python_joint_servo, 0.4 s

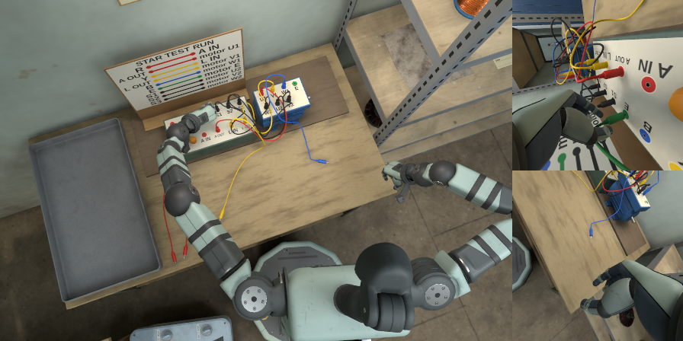R joints 120 64 50 127 56 5 -62, 383 -255 971, -28 -16 -94, 80 50 -33, 17, tips 13 18 105, 13 60 106, 5 36 62, -8 34 55. L joints 97 36 16 52 -35 -20 -113, 686 346 958, 70 13 -70, -19 98 -1, 10, tips 13 -23 104, 13 -55 105, 5 -37 63, -9 -34 56. Torso joints 813. Base. Camera 135 201 2268, 24 -1 -97, -6 -100 0
right.servo_j([2.092, 1.111, 0.880, 2.224, 0.983, 0.093, -1.082])
right.gripper.move(0.017)
right.move_thumb(0.013, 0.018, 0.105)
right.move_index(0.013, 0.060, 0.106)
right.move_middle(0.005, 0.036, 0.062)
right.move_ring(-0.008, 0.034, 0.055)
left.servo_j([1.697, 0.637, 0.283, 0.914, -0.611, -0.353, -1.974])
left.gripper.move(0.010)
left.move_thumb(0.013, -0.023, 0.104)
left.move_index(0.013, -0.055, 0.105)
left.move_middle(0.005, -0.037, 0.063)
left.move_ring(-0.009, -0.034, 0.056)
torso.move(0.813)
base.move(0.000, 0.000, 0.000)

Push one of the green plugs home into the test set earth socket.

right.move_thumb(0.013, 0.019, 0.105)
right.move_middle(0.004, 0.036, 0.063)
right.move_ring(-0.008, 0.033, 0.056)
left.servo_j([1.707, 0.639, 0.273, 0.937, -0.612, -0.340, -1.981])
left.move_thumb(0.012, -0.023, 0.104)
left.move_index(0.012, -0.055, 0.105)
